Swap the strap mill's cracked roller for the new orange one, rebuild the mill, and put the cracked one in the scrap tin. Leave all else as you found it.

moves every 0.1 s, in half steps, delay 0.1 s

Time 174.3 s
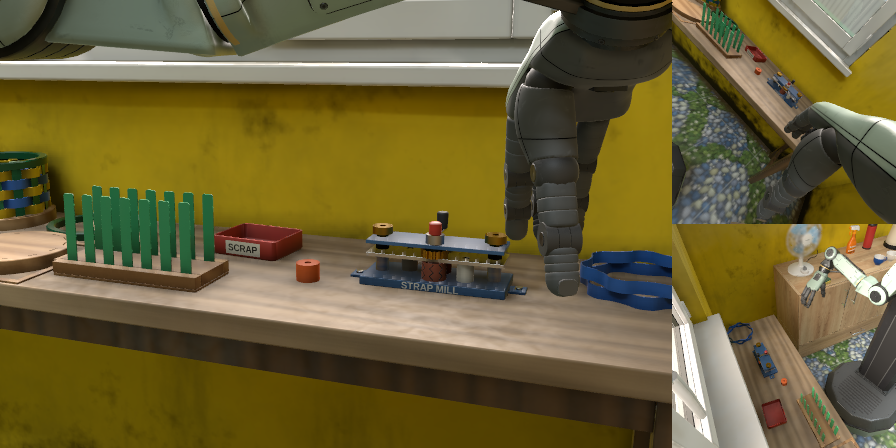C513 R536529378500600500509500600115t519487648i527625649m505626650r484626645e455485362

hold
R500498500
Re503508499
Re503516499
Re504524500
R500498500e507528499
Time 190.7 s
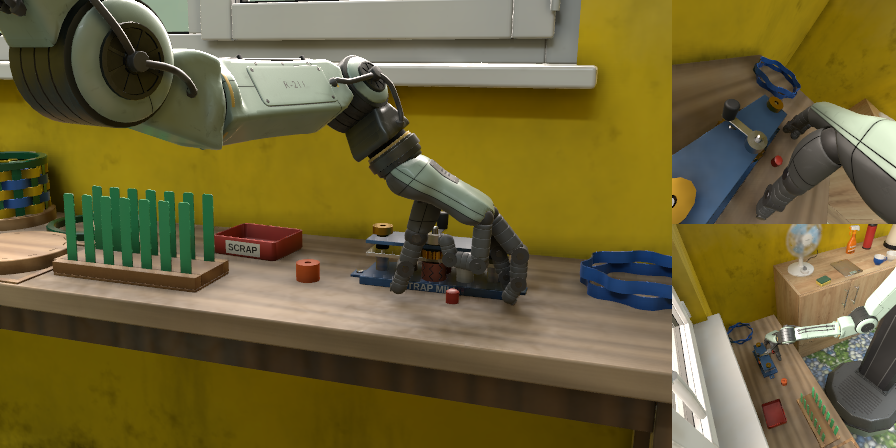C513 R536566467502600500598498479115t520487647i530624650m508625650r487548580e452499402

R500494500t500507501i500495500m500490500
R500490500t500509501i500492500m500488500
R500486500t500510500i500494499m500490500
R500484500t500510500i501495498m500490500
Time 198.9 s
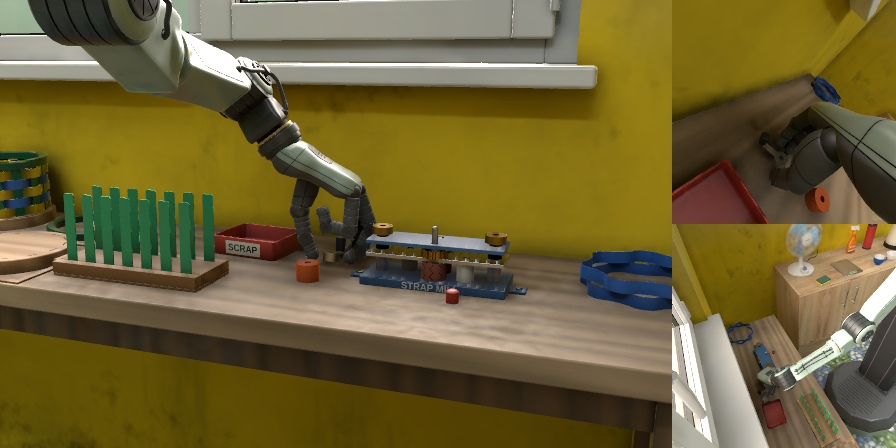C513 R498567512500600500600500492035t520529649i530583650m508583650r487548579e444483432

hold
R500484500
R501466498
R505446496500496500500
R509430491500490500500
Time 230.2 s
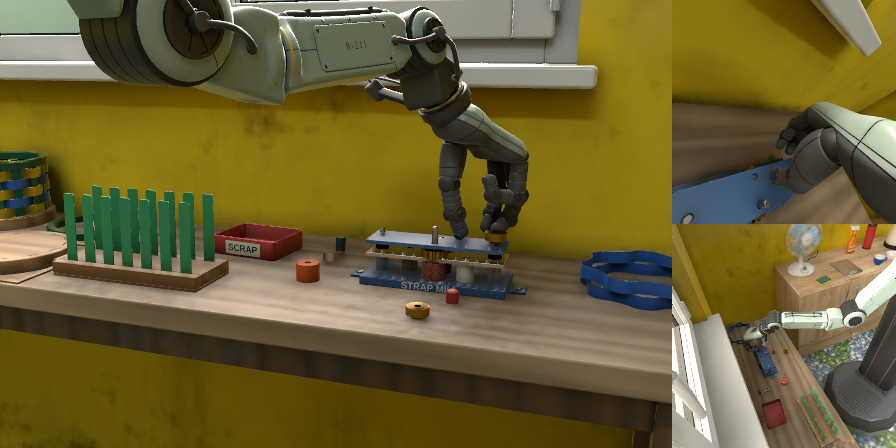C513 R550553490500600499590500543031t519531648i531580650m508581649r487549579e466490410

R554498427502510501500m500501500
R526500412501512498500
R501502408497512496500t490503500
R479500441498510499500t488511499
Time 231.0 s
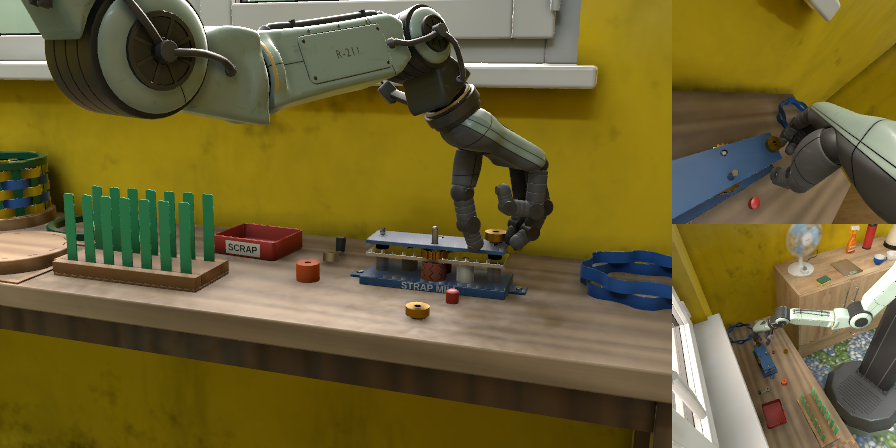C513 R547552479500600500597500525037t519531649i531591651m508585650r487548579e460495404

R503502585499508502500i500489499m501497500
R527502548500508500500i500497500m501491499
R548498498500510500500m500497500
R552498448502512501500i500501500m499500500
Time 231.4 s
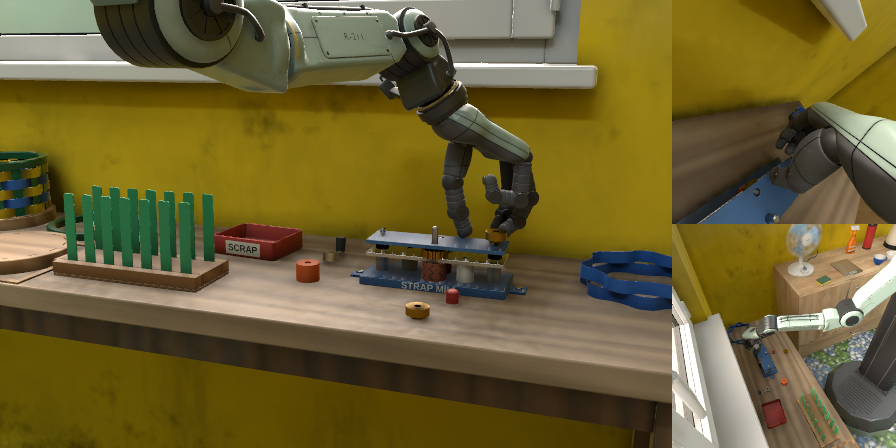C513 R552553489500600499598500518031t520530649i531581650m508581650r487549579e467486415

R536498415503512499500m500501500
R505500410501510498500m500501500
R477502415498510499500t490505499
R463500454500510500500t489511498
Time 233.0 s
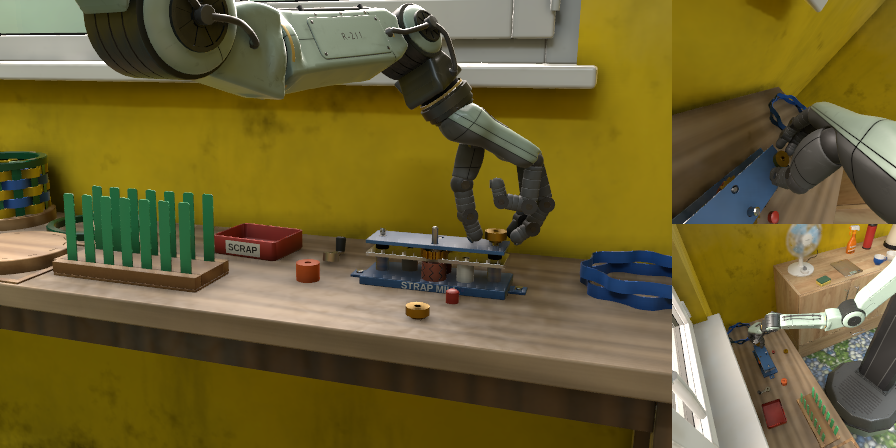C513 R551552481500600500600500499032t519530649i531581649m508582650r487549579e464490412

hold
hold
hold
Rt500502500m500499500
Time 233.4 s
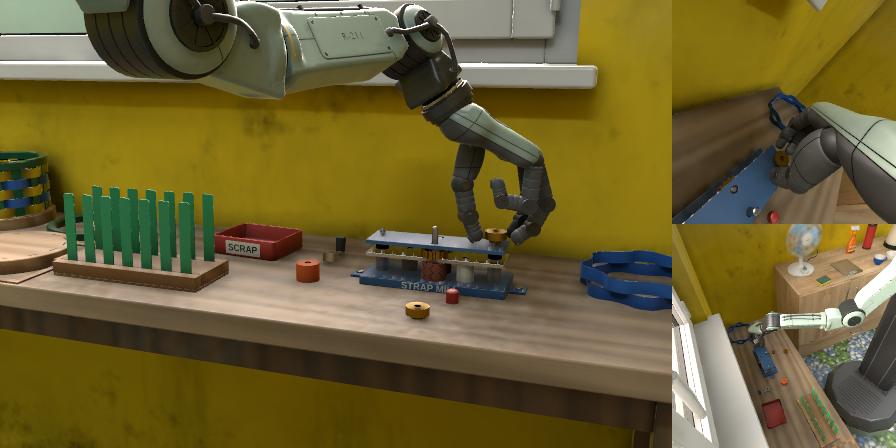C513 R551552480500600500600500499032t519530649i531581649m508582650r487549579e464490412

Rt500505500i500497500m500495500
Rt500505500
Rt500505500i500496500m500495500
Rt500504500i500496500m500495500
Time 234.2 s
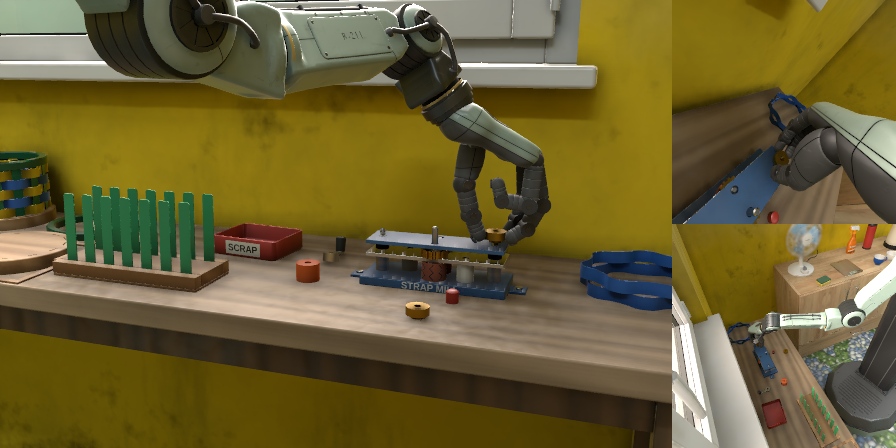C513 R551552480500600500600500499022t519534649i531574650m508576650r487549579e464490412

Rt500504499i499498499m500497499
Rt501509498i499497499m500496499r500500498
Rt501508499i499498499r500500496
Rt501507499i500497499
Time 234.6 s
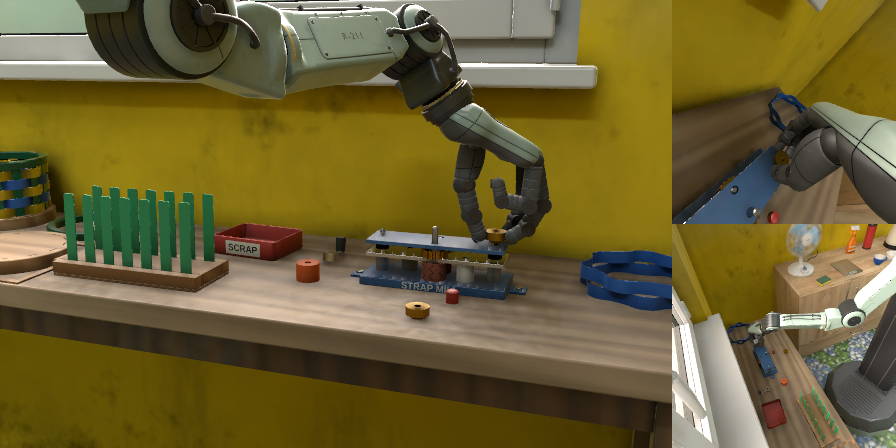C513 R551552480500600500600500499019t519535649i531573650m508574649r487549577e464490412

R500496500t501508498i499496498m500497499r500500497
R500494500500496500500t501509498m500496499r500500497
R500496500500476500500r500500497
R500500500500452500500i499495499r500501497
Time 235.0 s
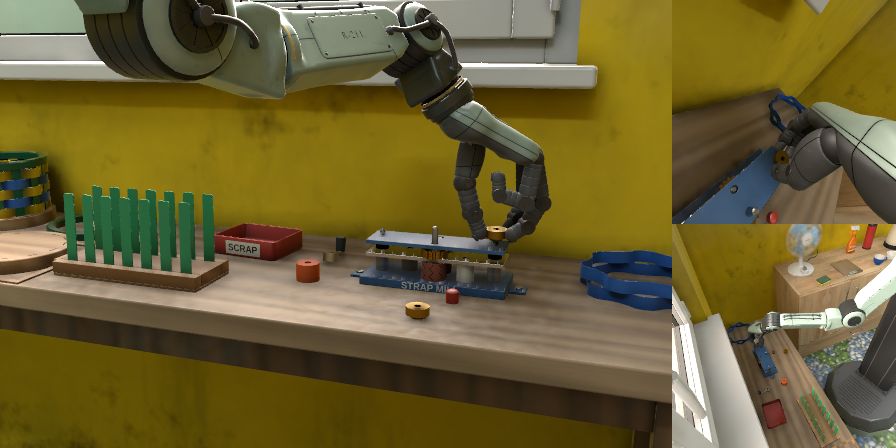C513 R551551481500600500600500507019t520536649i531574649m508574650r487549573e463491410

R500498500500442500500r500501497
R501498498500442500500t501511497i499494499m500494498r500501497
R501500498502444501500t501512496i499493498r500501497
R500500500502446501500
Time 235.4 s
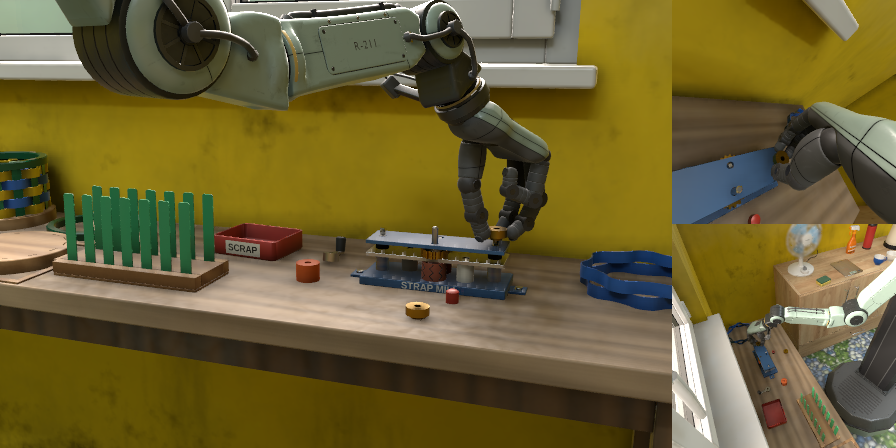C513 R551551480500600499587501549018t520536649i531573650m508574650r487550569e464494403

R500498500503446499500r500501498
R500498500501458498500t500512497i499494498r499501499
R501498498500480500500
R500500500
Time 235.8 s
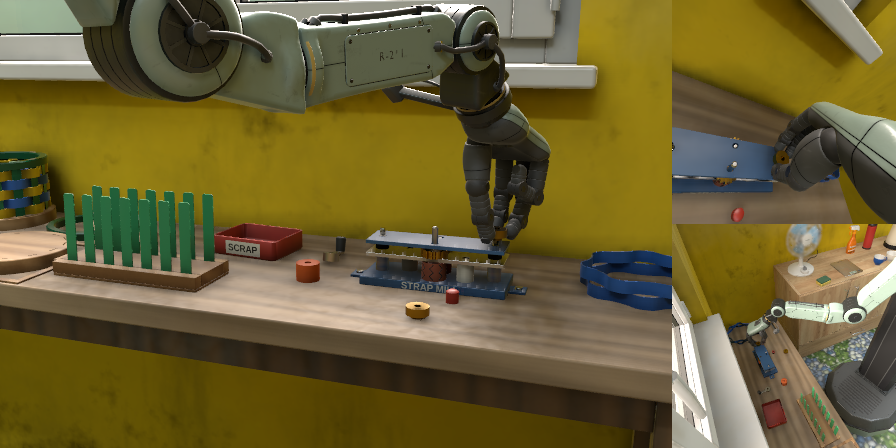C513 R551551480501600500569500573018t519536648i531573650m508574650r486551567e467493401

Rt501510498i499495499
Rt501508498i499496499m500496498
R500488500
R500470500
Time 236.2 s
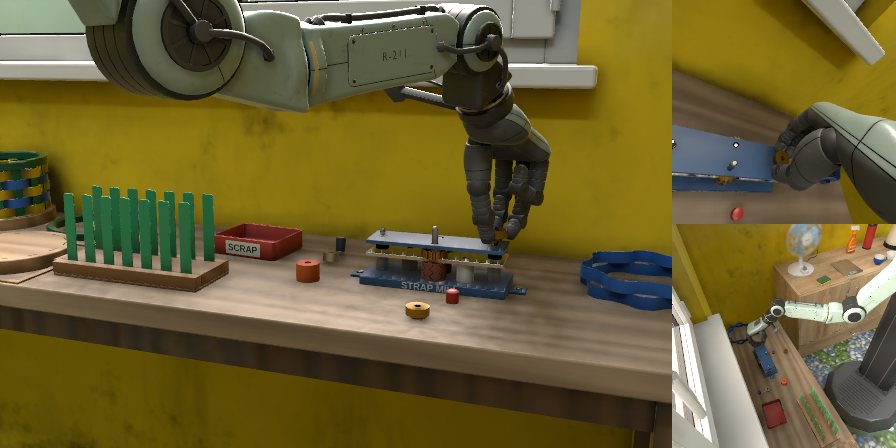C513 R551550480500600500569500573019t519536648i531573650m508574649r486551568e467493401

R502470483500496500500
R506490451500490500500
R508512425499484502500
R508528416499480502500t501510497m499495498
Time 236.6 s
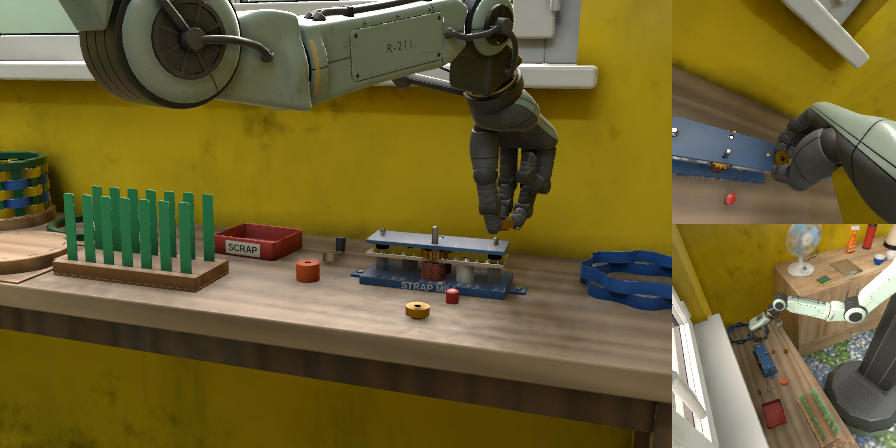C513 R552548471500600500563500578019t519536648i531573650m508574649r486551568e466495396

R511540415500478500500t501512497i499495498m499494498
R510546417500476500500i499494498
R510544421500476500500
R508544425499476502500
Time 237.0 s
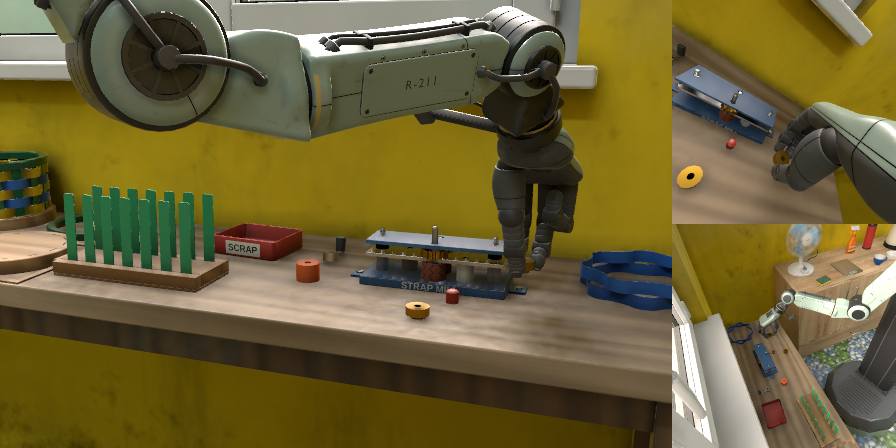C513 R554557453500600500548500588018t519536648i531573650m507574649r486551568e466498387

R506540438499478502500
R504534462500482500500
R502528483500488500500
R501520494
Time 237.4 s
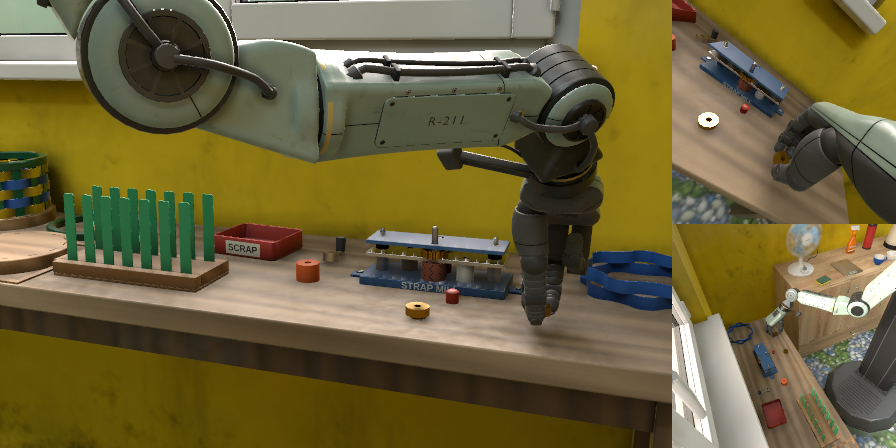C513 R555565443500600500535500593018t519536648i531573650m507574649r486551567e469497383

R501514498t501508498i500496499m500496498
R500508500
R500504500
hold
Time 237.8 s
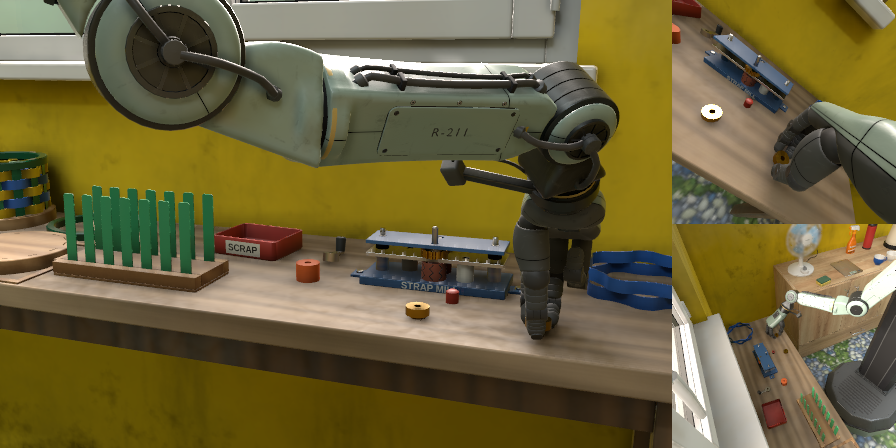C513 R555568443500600500535500594018t519536648i531573650m508574649r486551568e470497384

hold
R499500502t500506499i499497499m500497499
Rt500502500i500499500m500499500
Rt501500500i500501500m500501500
Rt500499500
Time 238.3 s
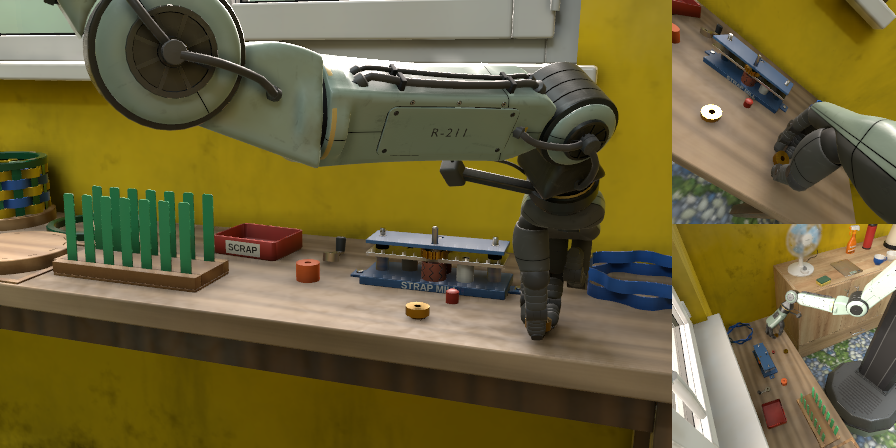C513 R555568443500600500535500594020t519535649i531574650m508575649r486551567e470497384

Ri500501500m500501500
Rt500499500i500501500
Rt500497500i500503500m500503500
Rt500492500i500509500m500508500r500499503
Rt500492500i499509500r501498507
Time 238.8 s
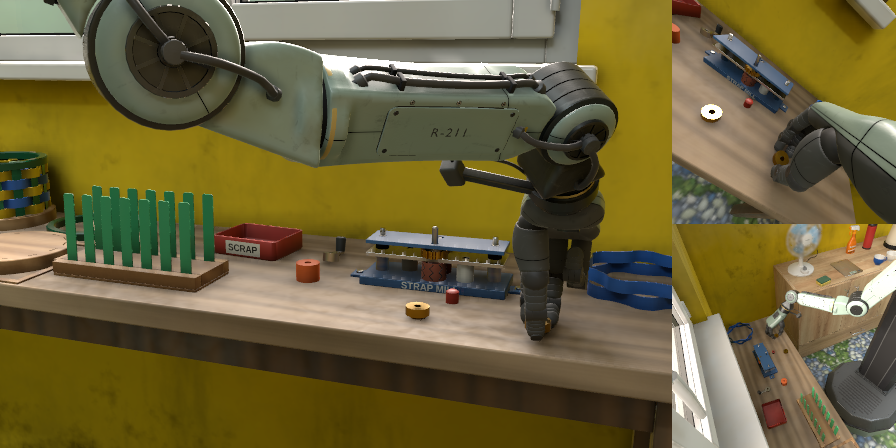C513 R555568443500600500535500594025t519533649i531577650m508577649r486551568e470497384

Rt500493500i499505500r501497508
Rr500499507
Rt501500500r500500505
Rt500503500m501500500r500500503
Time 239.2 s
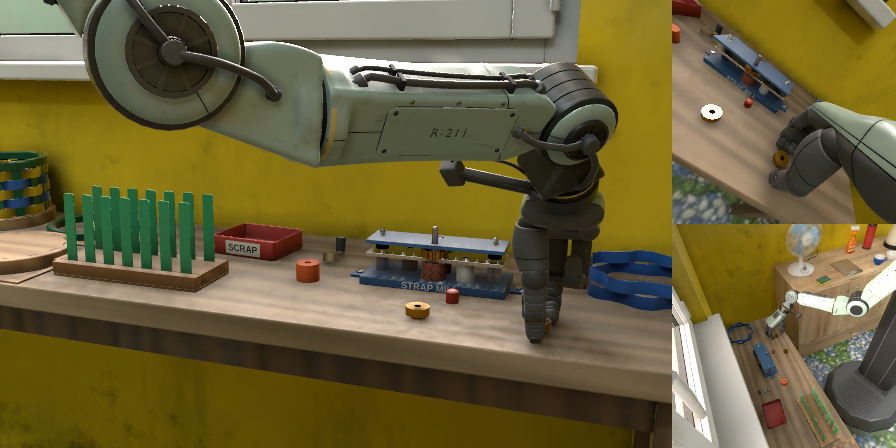C513 R555568443500600500535500594039t519525648i531583650m508584650r486549577e470497384

Ri500499500r500500502
Rt501508499i500496499m500497499r500500499
R500496500t501510498i500495499m500496499r500500497
R500482500t500502500i500501500m500501500r500500498
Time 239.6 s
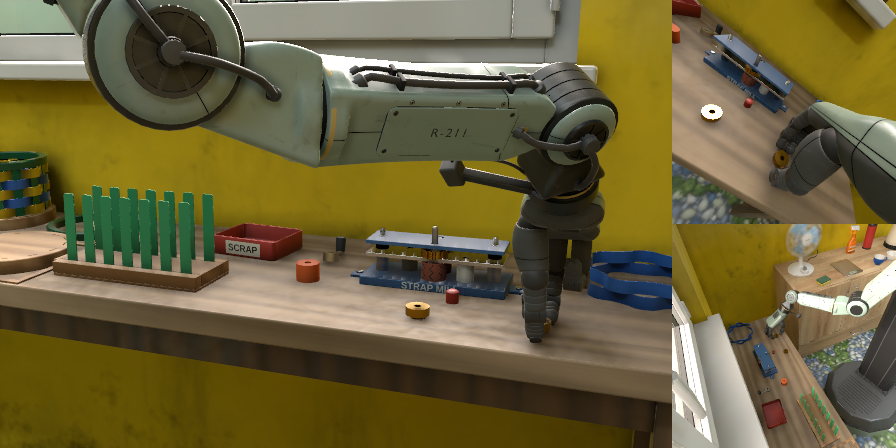C513 R555568443500600500535500594031t520531648i531581649m508582649r486549578e469497384

R498466504t499488501i500512501m500511501r500500501
R491450522t499479501i500518501m500517501r500500503
R481440544i500515500m500514500
R474446566500498500500t500490500
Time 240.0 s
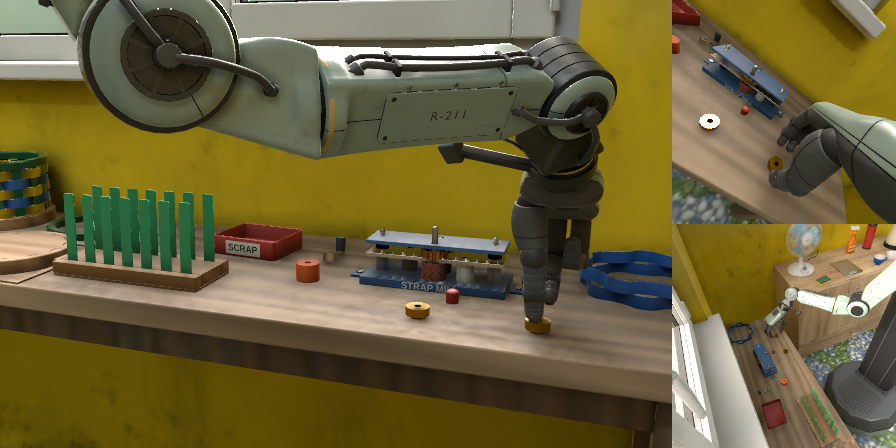C513 R554559446500600500535500593056t519519649i531594650m508594650r486549579e468497385

R471458577m500503500
R468466582503500499500
R468468582
R467470584
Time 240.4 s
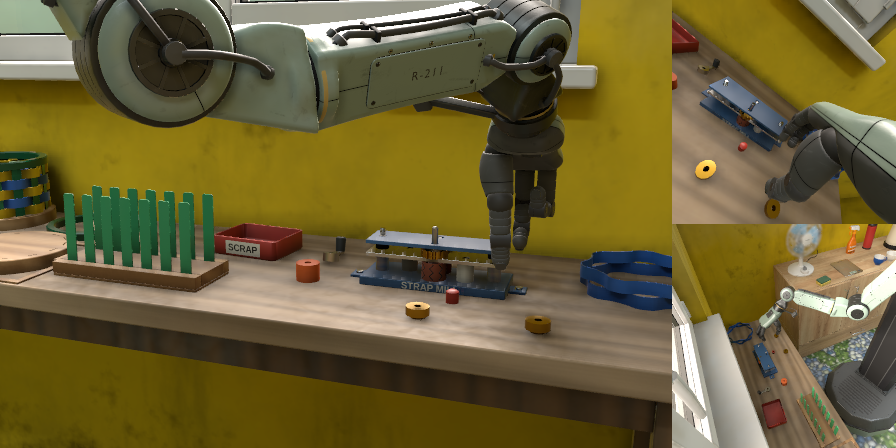C513 R547550464501600501535499594067t519513649i531599650m508599650r486549580e466497392

R469476585503500499500
R469494581
R472514571
R483532541
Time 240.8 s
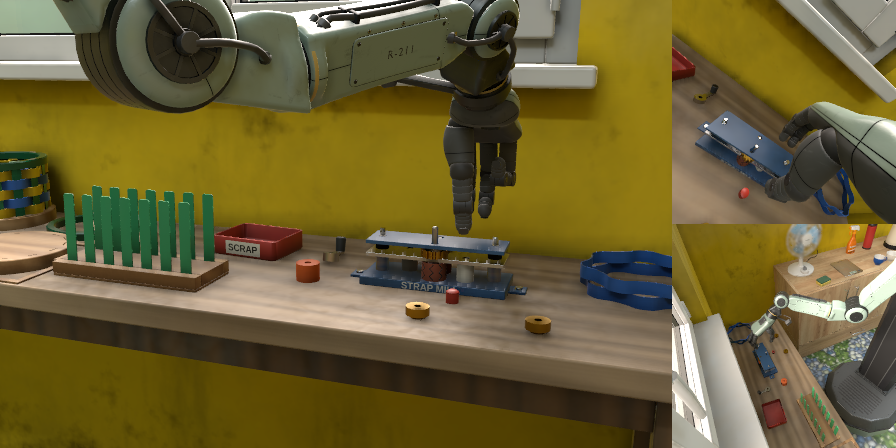C513 R540546482501600501535498594068t519513649i531599650m508599650r486549580e466494400

R494542511
R501538498
R501526498
R498516499
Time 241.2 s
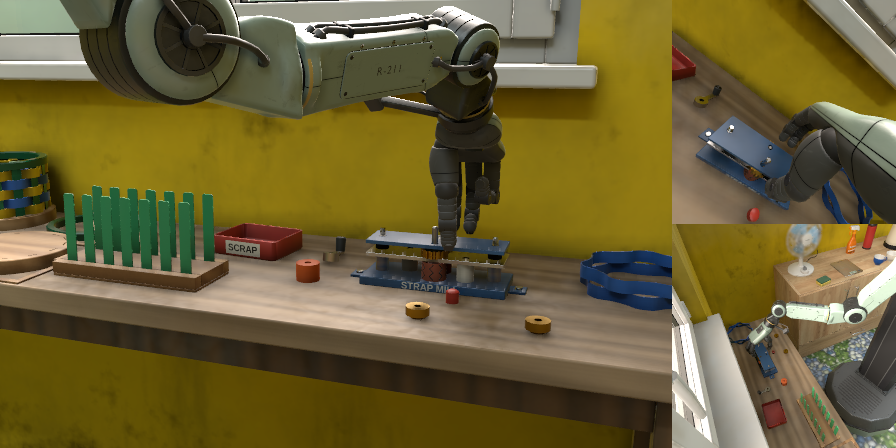C513 R539554485501600502535498594068t519513649i531599650m508599650r486549580e466494400

R500510500
R500506500
hold
hold
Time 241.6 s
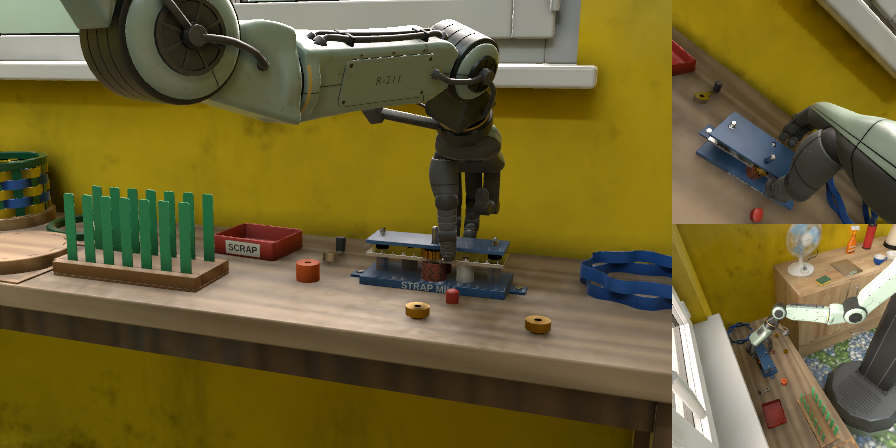C513 R539556485501600502535498594068t519513649i531599650m508599650r486549580e466494400

Rt500503500i500498500m500498500
Rt500506500i500495500m500495500
Rt500506500i500495500
Rt500505500i500495500m500495500
Rt500504500i500495500m500495500
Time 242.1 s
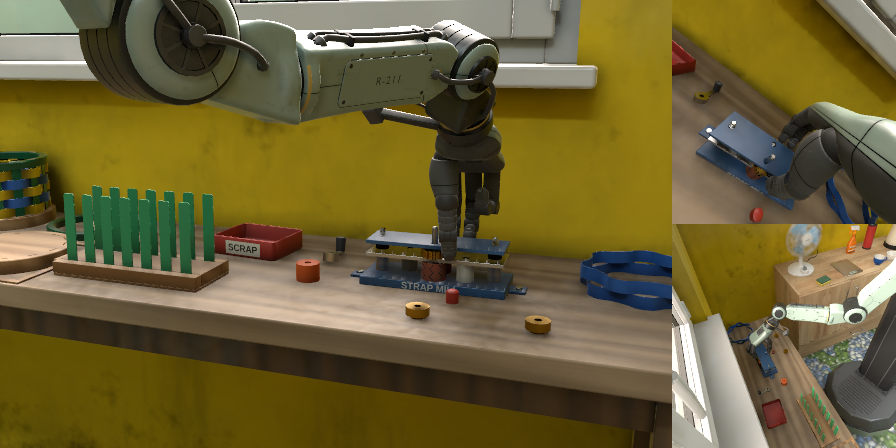C513 R539556485501600502535498594058t519518649i531594650m508595650r486549580e466494400

Rt500499500i500495500m500495500
R500500500t500498500i500495500m500495500
Rt501508499i500497499m500497499r500500499
Rt502524496i499492499m500493498r500500497
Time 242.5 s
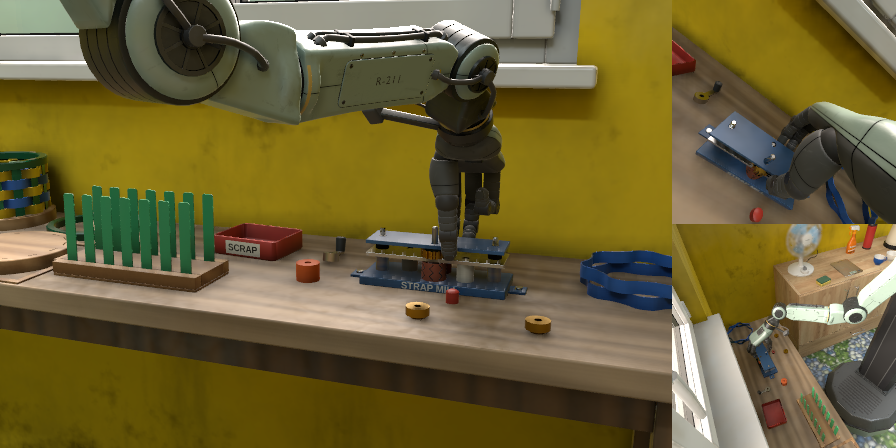C513 R539556485501600502535498594054t519517649i531590650m508590650r486549580e466494400

Rt503538491i499486497m499487495r500500496
Rt503538490i498483497m499483495
R500496500t503538490i498480496m499481494r500500497
R500490500r500500497
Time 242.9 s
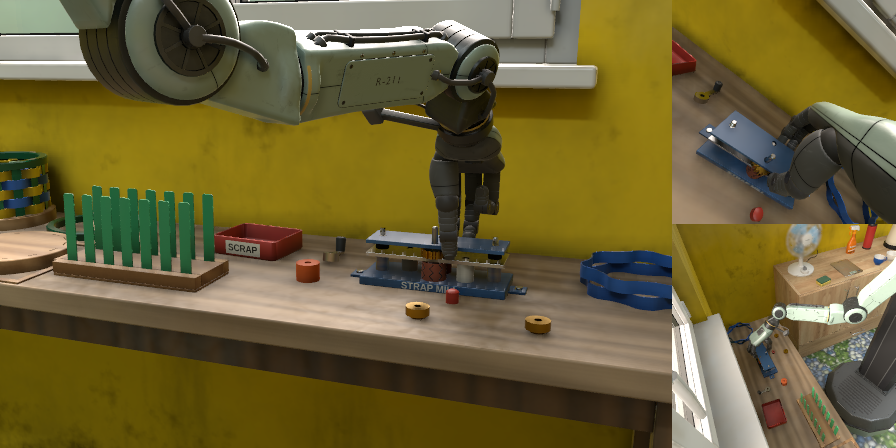C513 R539556485501600502535498594050t519521648i530590650m508590650r486549576e466494400

R500486500r500500497
R500484500t503539489r500501497
R500478500
R500472500r500501497
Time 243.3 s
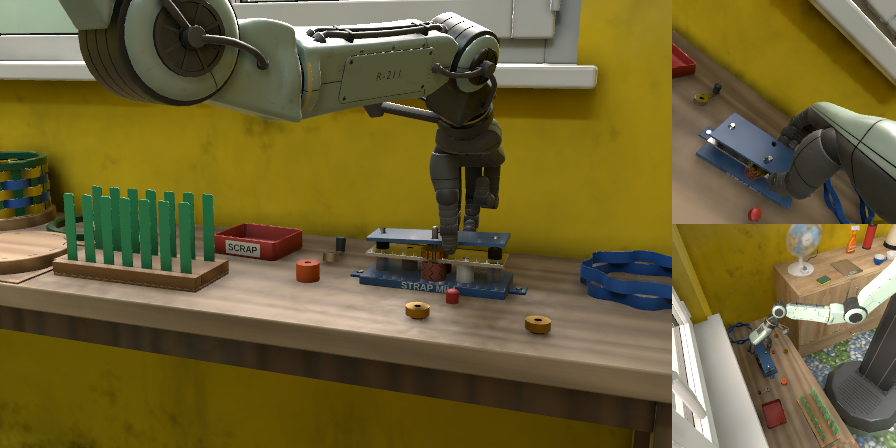C513 R539553485501600502535498594050t519521649i530589650m508590649r486549572e466494400

R500470500
R500468496r500501497
R502470479
R507476456501500503500
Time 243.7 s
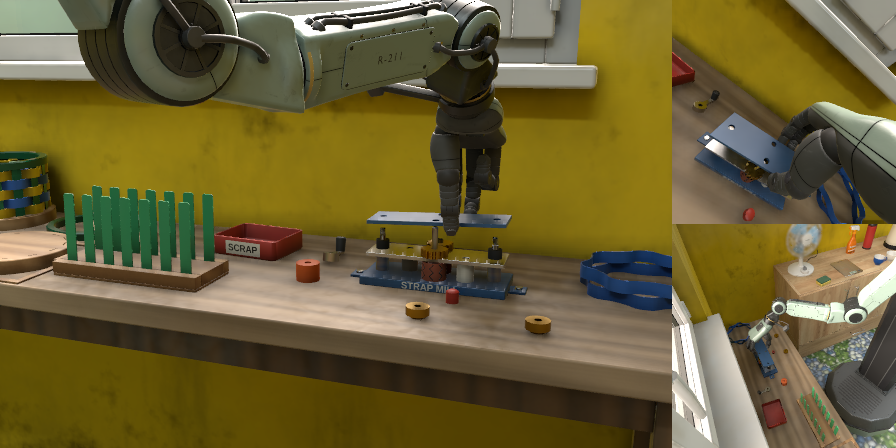C513 R539547484501600502535498594050t519521649i530589650m508590649r486550568e465495399

R511494431
R515514415
R514528410501500503500
R514532413
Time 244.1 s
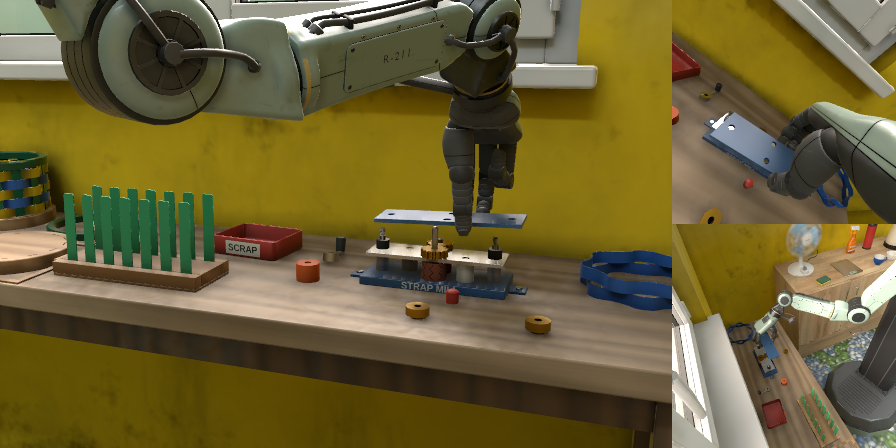C513 R542547468500600503535497594050t519521649i530589650m508590649r486551568e463499390

R514540414501500503500
R513546421
R510546442499500502500
R505544464
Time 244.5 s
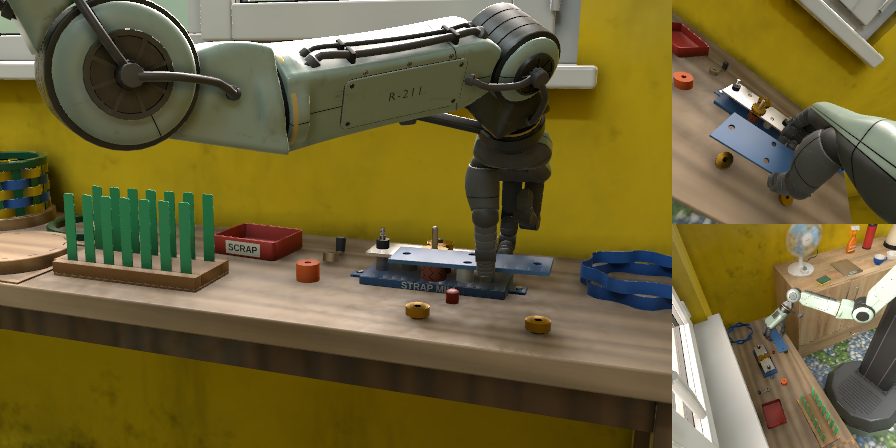C513 R544556450498600504535497594050t519521649i530589650m508590649r486551568e461501383

R505532482499500502500
R501522494
R501514498
R500508500499500502500
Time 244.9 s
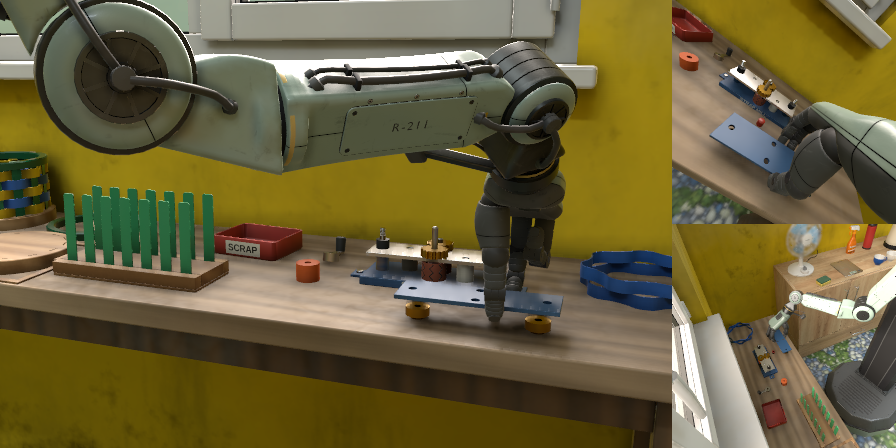C513 R545563447497600504535497594050t519521649i530589650m508590649r486551568e461501382

R500504500
hold
hold
hold
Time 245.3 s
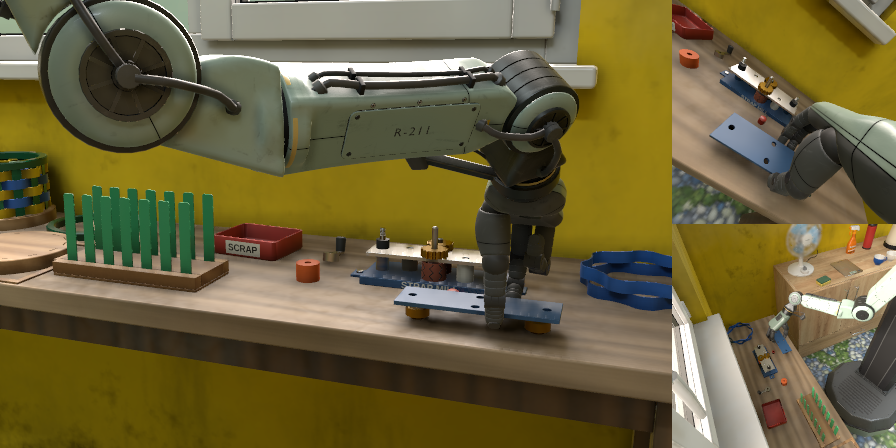C513 R545564447496600503535498594050t519521649i530589650m508590649r486551568e462500382

R498504499
R498510499
R498510499
R500506500
R500502500
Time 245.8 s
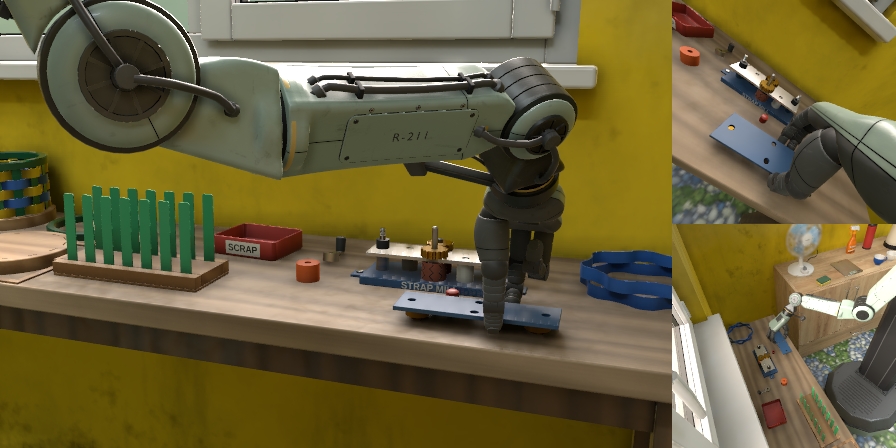C513 R545566447496600503535498594050t519521649i530589650m508590649r486551568e462500382

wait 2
R500500500t502520497i499490499m500491498
Rt499500500i500499500m500499500
Rt500499500i500501500m500501500
hold
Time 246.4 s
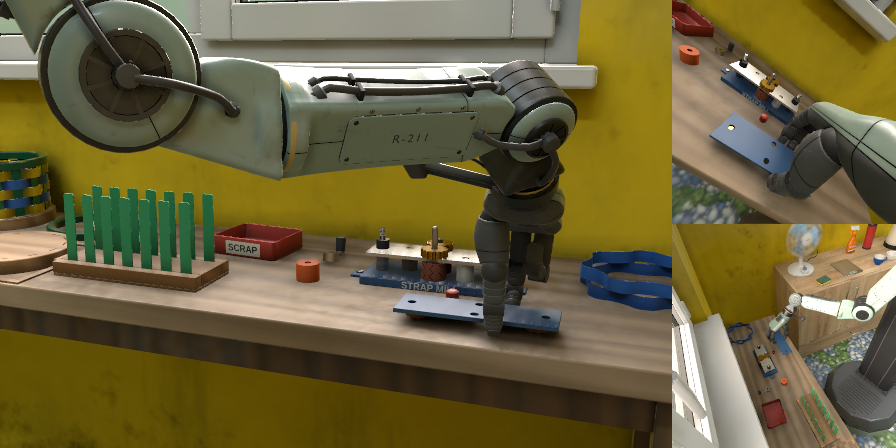C513 R545566447496600503535498594052t519519649i530590650m508590650r486551568e462500382

Rt500501500i500501500m500501500
Rt500500499i500501500m500501500
Rt500496500i500505500m500505500r500500501
Rt501492500i500508500m500509500r500498506
Rt501494500m500507500r500499506
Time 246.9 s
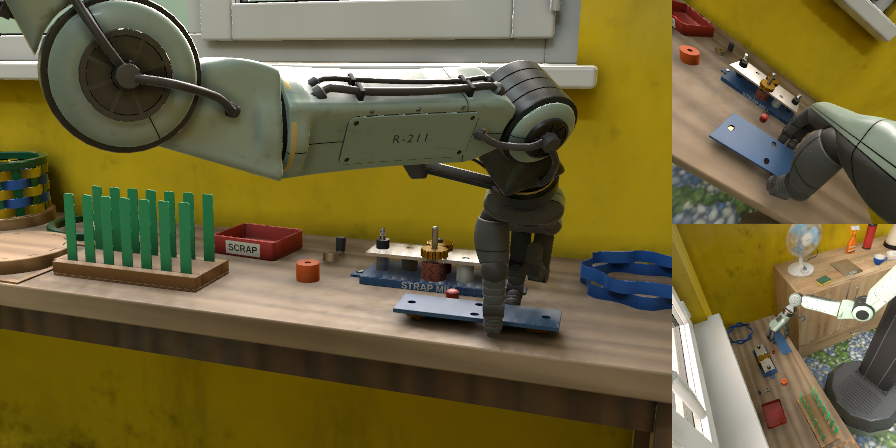C513 R545566447496600503535498594063t519514649i530596650m508597650r486550570e462500382

Rt500498500i500503500m500503500r500499507
Rt500501500r500499506
Rr500499505
hold
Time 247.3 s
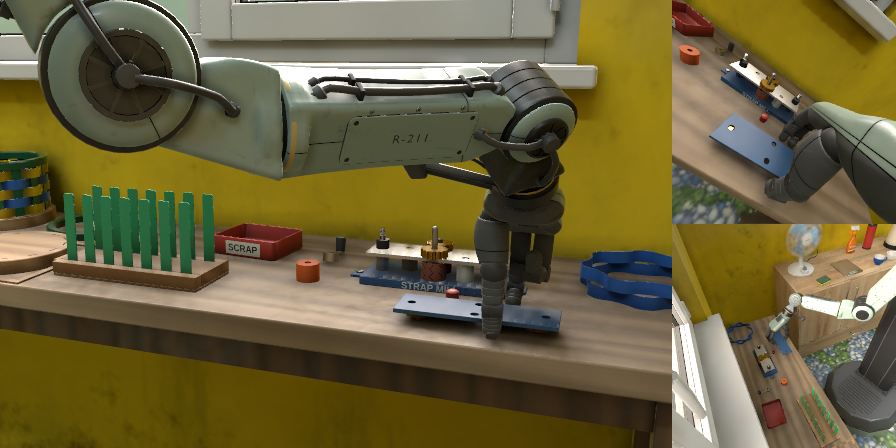C513 R545566447496600503535498594068t519513648i530599650m508600650r487548578e462500382

hold
R500482500
R500468500
R498476499
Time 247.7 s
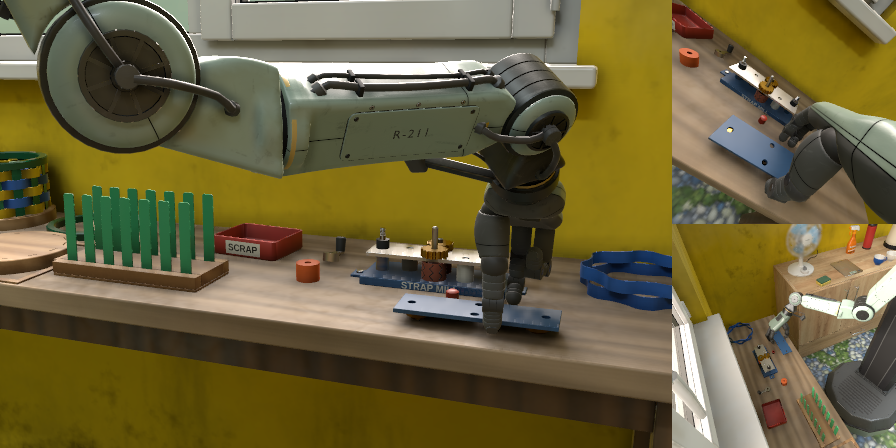C513 R545563447497600503535498594068t519513648i530599650m508600650r486548579e462501382

hold
hold
hold
Ri500501500m500499500
Rt500494501i498508501m499487497
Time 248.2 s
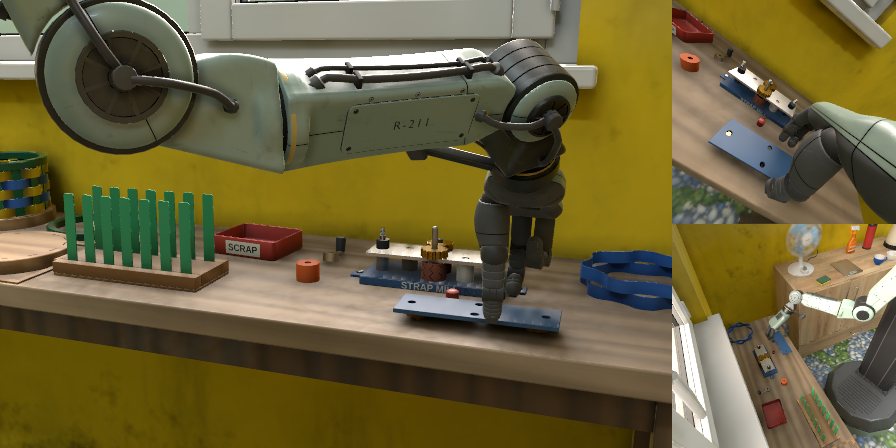C513 R545562447496600503535498594068t519513648i530599650m508600650r486548579e462501382

Rt500485501i494517501m498469479
Rt500479500i493521499m499457452
Rt500481498i492516497m501470449
hold
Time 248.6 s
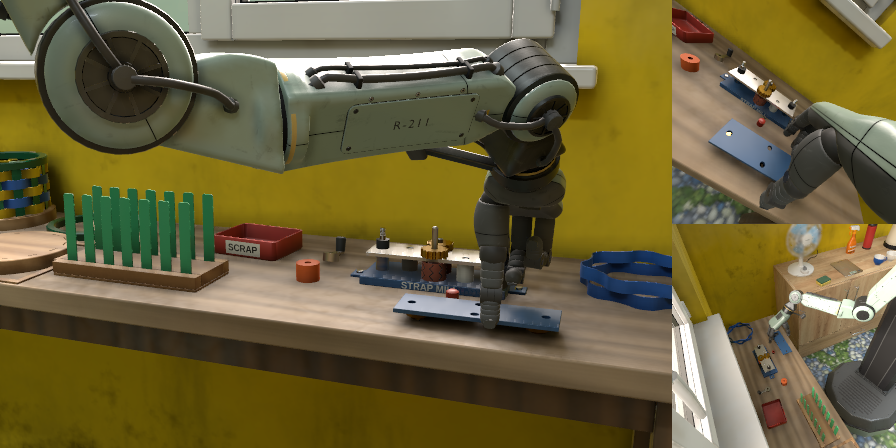C513 R545562447496600503535498594078t519491649i523622650m507555603r486548579e462501382

hold
Rm500499496
hold
R500496500t500503501i499497501m500500498
R499492502t500507501i499493501
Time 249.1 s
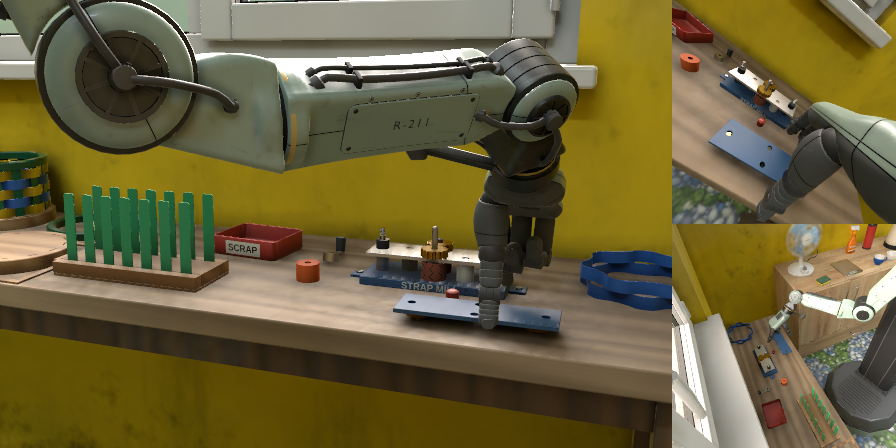C513 R545562447496600503535498594083t519487647i520625649m508552590r486548579e462501382

R501488503t500510501i500491501
R500486504498500499500t500510500i500490500
R501484507t500510500i500491500
R502482513t500510500i500490500
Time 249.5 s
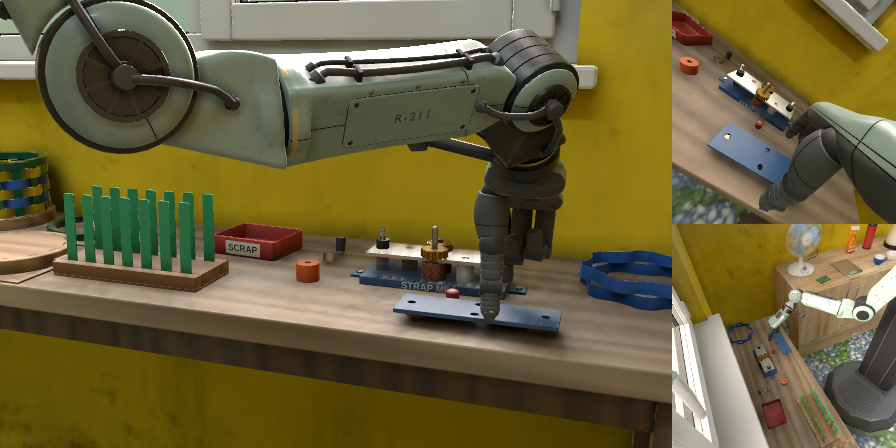C513 R545559448497600503535499594064t519499649i519612650m508553590r486548579e462500383

R504480518t500510500i500490499
R504482522t500510496i500490493
R505482525498500499500t501511489i501490488
R506482528t502510484i502491484
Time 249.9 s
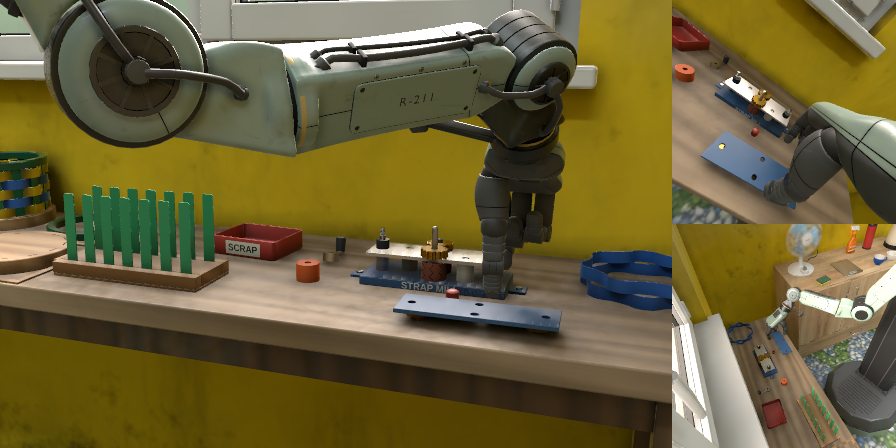C513 R546555452497600502535499594043t520513646i520598645m508553590r486548579e464499385

R506484531i502491488
R505488530501500498500t501506491i502491494
R506486531t501507495i502491498
R505488530t500510497i500497499
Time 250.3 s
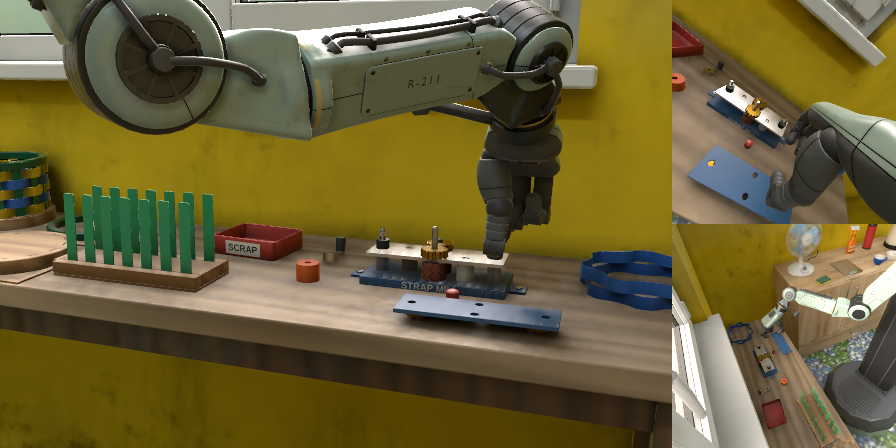C513 R547552458498600502535499594027t522523631i522585631m508553590r486548579e466497388

R505488530498500499500t500507499i500497500
R506490531t500501500i501494498m500500499r500500499
R506490531t500497500i500499500m501500500r500500501
R505492530t500501500i500501500m500500501r500500501
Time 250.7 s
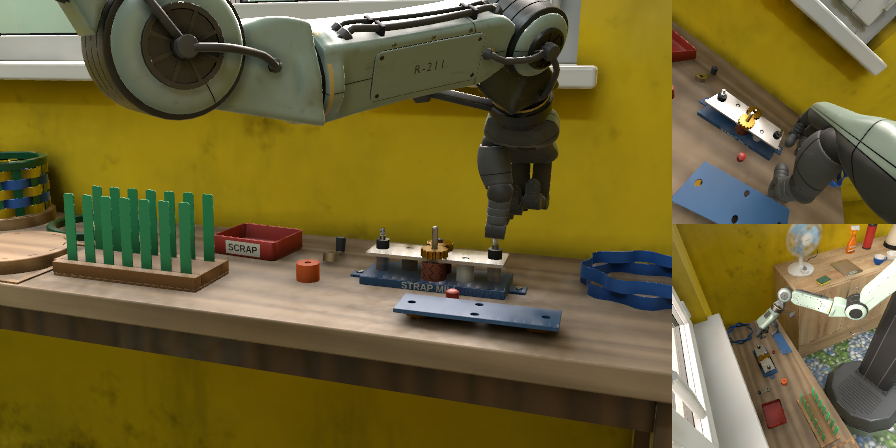C513 R549549465498600501535500594017t522530629i523579630m508553589r486548579e469495393

R506490531t501505498i501496499m500500499r500500499
R506494532t501513496i502488496m500500496r500500496
R506496532499500497500t501500500i499501500m500500501r500500501
R506498531t500497502i499506502m500500502r500500502
